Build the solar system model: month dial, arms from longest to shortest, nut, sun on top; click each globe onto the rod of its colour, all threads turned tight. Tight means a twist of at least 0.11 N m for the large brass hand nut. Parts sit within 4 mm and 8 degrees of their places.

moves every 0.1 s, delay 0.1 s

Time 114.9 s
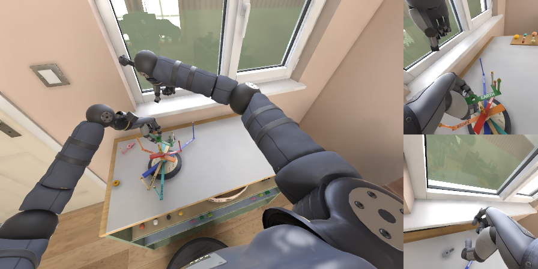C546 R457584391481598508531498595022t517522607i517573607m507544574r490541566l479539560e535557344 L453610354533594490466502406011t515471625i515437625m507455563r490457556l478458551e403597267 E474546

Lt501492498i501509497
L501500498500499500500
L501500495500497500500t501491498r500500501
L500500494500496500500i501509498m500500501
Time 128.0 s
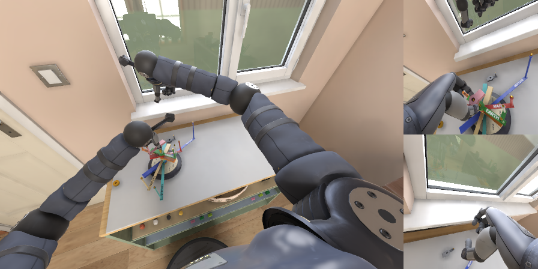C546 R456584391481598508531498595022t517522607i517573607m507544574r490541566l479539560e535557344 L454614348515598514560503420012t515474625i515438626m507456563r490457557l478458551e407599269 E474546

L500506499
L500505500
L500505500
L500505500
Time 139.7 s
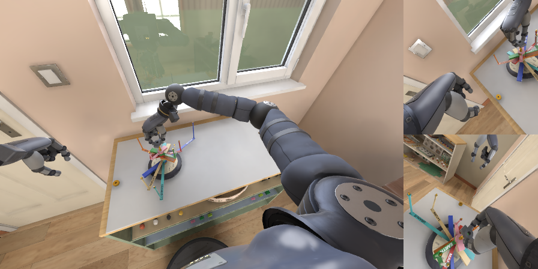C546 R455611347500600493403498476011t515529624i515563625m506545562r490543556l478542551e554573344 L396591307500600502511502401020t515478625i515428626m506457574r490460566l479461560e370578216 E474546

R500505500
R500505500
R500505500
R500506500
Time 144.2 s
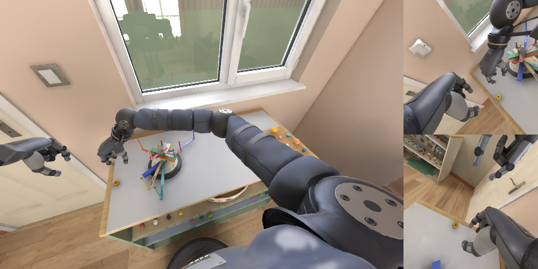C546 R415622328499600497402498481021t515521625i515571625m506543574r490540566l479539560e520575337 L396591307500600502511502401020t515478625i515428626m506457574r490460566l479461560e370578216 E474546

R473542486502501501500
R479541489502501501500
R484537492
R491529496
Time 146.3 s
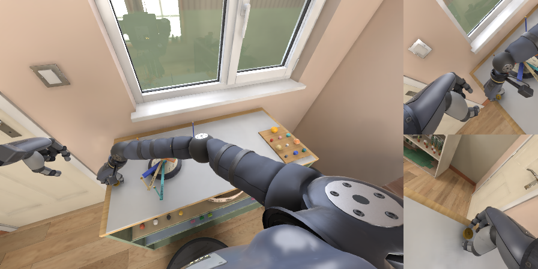C546 R403652322500600501402500482018t515523625i515568626m506543574r490540566l479539560e503588322 L396591307500600502511502401020t515478625i515428626m506457574r490460566l479461560e370578216 E474546

Rt500507500i500493500
Rt500508499i500492499
Rt501504499i501495499
Rt501508498i502490497m500500499r500500499l500500499
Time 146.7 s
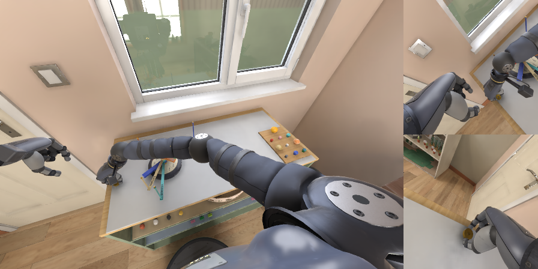C546 R402652322500600501402500482012t514527625i515565627m506543574r490540566l479539560e503588322 L396591307500600502511502401020t515478625i515428626m506457574r490460566l479461560e370578216 E474546

Rt502513496i503485495m500500497r500500497l501500497
R501500501t501516495i502482494
R503493502i502482494m500500497r500500497l501501497
R507483504m500500497r500500497l501501497
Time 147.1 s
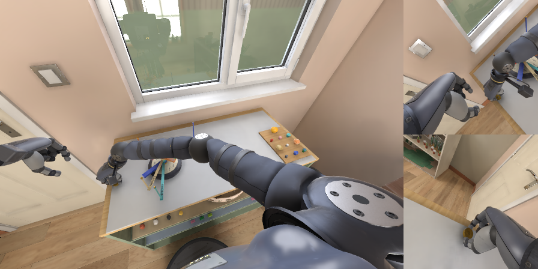C546 R402652322499600500402499482010t515529624i515565626m506544572r490540563l479539557e504588322 L396591307500600502511502401020t515478625i515428626m506457574r490460566l479461560e371578216 E474546

R514471507500496500500m500500497
R521464510499492500500m500500497r500500497l500500498
R527461514499489500500
R530462516500487499500m500500497r500501497l500500498
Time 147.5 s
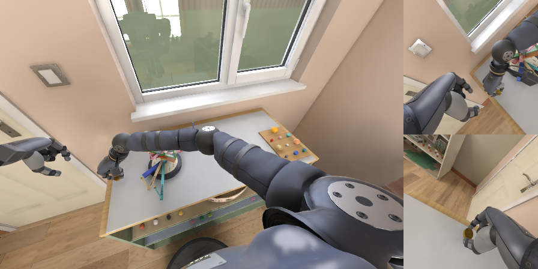C546 R408641325500600500403500477010t515529624i515564626m506544569r490540560l479540554e510584328 L396591307500600502511502401020t515478625i515428626m506457574r490460566l479461560e370578216 E474546

R532463517500486499500
R532464517499486500500m500500497l500501498e524484516
R533465518499487500500m500500497r499501498e524483515
R535467518500487500500
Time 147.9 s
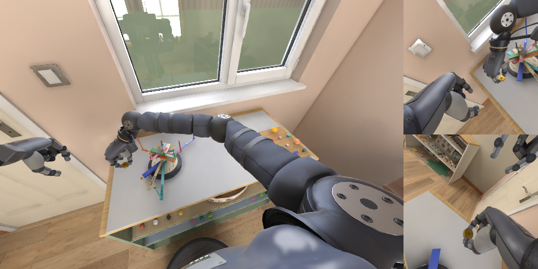C546 R423624333500600500410500456010t515529624i515564626m507544565r491541557l479540552e523576338 L396591307500600502511502401020t515478625i515428626m506457574r490460566l479461560e370578216 E474546

R537470519500486500500
R538473520500487499500m500501499r500502499l500501499
R537480519499489499500
R534488518499492499500
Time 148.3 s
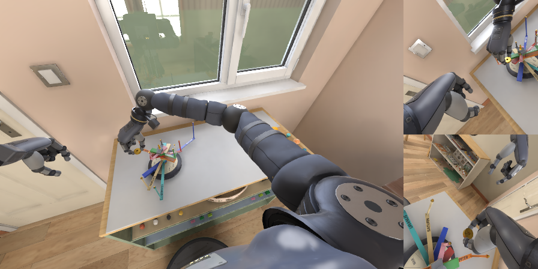C546 R437612340500600501419500442011t515529624i515564626m507544563r490542556l478541551e531573341 L396591307500600502511502401020t515478625i515428626m506457574r490460566l479461560e370578216 E474546

R526496514
R517501509500498500500e514499502
R508502504500499500500e507499501
Re501497501
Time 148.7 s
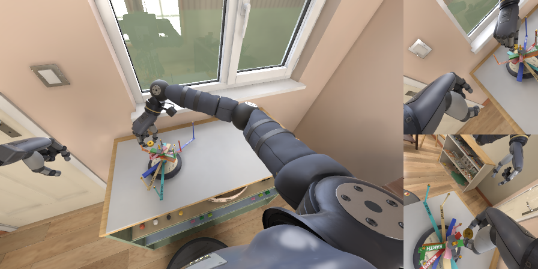C546 R448610346500600500423500436011t515529624i515564626m507545563r490543556l478542551e539572343 L396591307500600502511502401020t515478625i515428626m506457574r490460566l479461560e370578216 E474546

hold
hold
hold
R503500501
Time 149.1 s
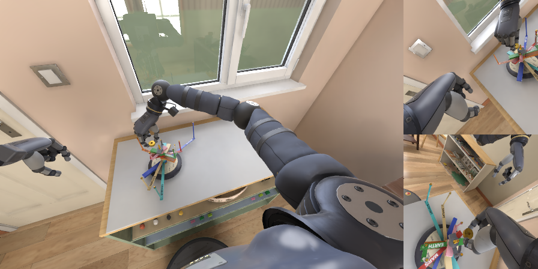C546 R449610346500600500423500436011t515529624i515564626m507545563r490543556l478542551e540572343 L396591307500600502511502401020t515478625i515428626m506457574r490460566l479461560e370578216 E474546

R505500501
R506500501
R505500501
R505500501
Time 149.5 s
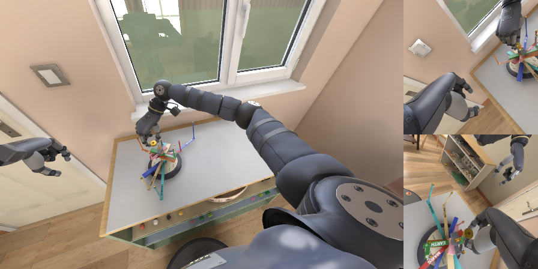C546 R451610347500600500423500436011t515529624i515564626m507545563r490543556l478542551e542572343 L396591307500600502511502401020t515478625i515428626m506457574r490460566l479461560e370578216 E474546

R506500501
R506500501
R506500500
R505500500
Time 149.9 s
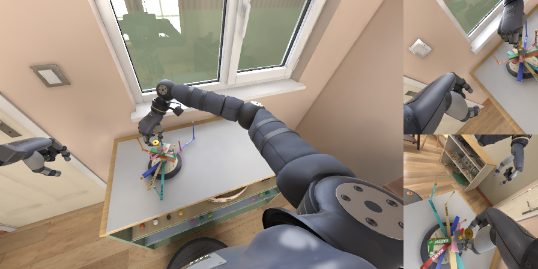C546 R453610347500600500423500436011t515529624i515564626m507545563r490543556l478542551e544572343 L396591307500600502511502401020t515478625i515428626m506457574r490460566l479461560e370578216 E474546

R505501501
R503503501
R501505500
R500506500
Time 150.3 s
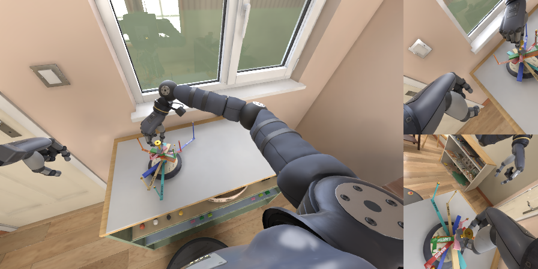C546 R454611348500600500423500436011t515529624i515564626m507545563r490543556l478542551e545573343 L396591307500600502511502401020t515478625i515428626m506457574r490460566l479461560e370578216 E474546

R500506500
R500505500
R500505499
R500505500
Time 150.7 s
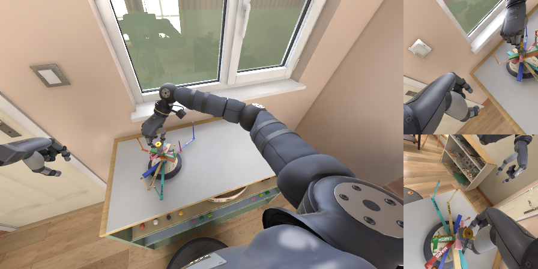C546 R454614348500600500423500436011t515529624i515564626m507545563r490543556l478542551e545574343 L396591307500600502511502401020t515478625i515428626m506457574r490460566l479461560e370578216 E474546

R500505500
R500505500
R500505500
R500503500
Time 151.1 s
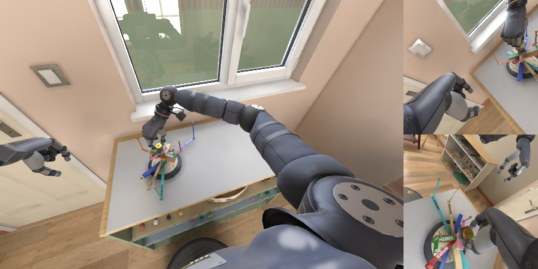C546 R454616348500600500423500436011t515529624i515564626m507545563r490543556l478542551e545575343 L396591307500600502511502401020t515478625i515428626m506457574r490460566l479461560e370578216 E474546

hold
R500500500
hold
R500500500500503500500
R500500500500521500500t500515496i503484495
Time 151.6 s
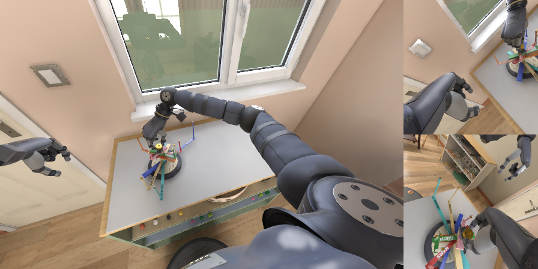C546 R454617348500600500422500437011t515528624i515564626m507545563r490543556l478542551e546576343 L396591307500600502511502401020t515478625i515428626m506457574r490460566l479461560e370578216 E474546

R500500500501539500500i503485496
R501500500500546500500t500514496i502486496
R501500500500546501500e522503498
R500501500500546500500t502513497e510516495
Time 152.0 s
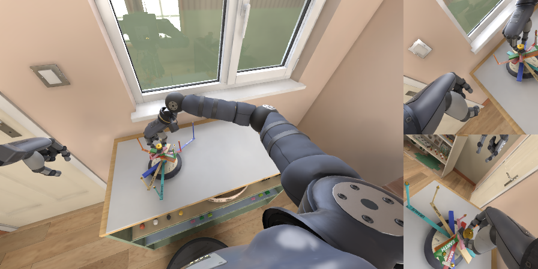C546 R454617348500600501400500494011t513528624i515564626m507545563r490543556l478542551e557576343 L396591307500600502511502401020t515478625i515428626m506457574r490460566l479461560e370578216 E474546

R500500500500547500500
R500500500500549500500
R500500500500550500500
R500500500500550500500
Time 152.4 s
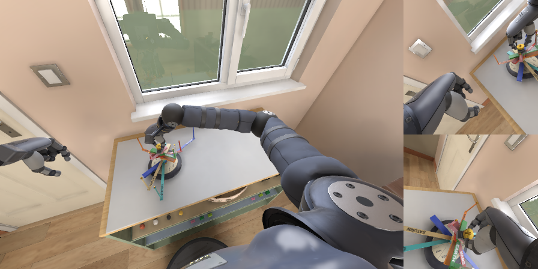C546 R454617347500600500415500553011t513528624i515564626m507545562r490543556l478542551e556580341 L396591307500600502511502401020t515478625i515428626m506457574r490460566l479461560e370578216 E474546

R500501500500550500500t503512497i502487496
R500501500500538500500t502505499i501494499e470502498
R500501500500519499500t500499500i500501500
R501502500500490499500t500498500i500502500
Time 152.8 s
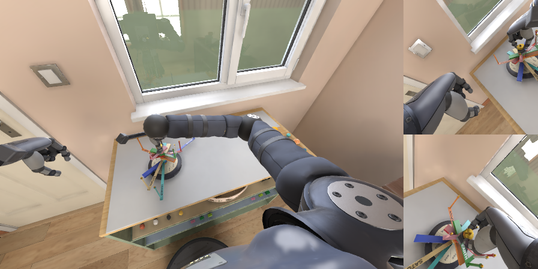C546 R454617348499600500461499592012t513528625i515564626m507545562r490543556l478542551e544583340 L396591307500600502511502401020t515478625i515428626m506457574r490460566l479461560e371578216 E474546

R501502500500463499500t501497500i500503500
R502501500500449499500t500496500i500504500
R501500500500446500500t501496500i500505500m500499504r500499502l500499501e531484504
R500499501500448500500t501498500m500498507r500498506l501498505
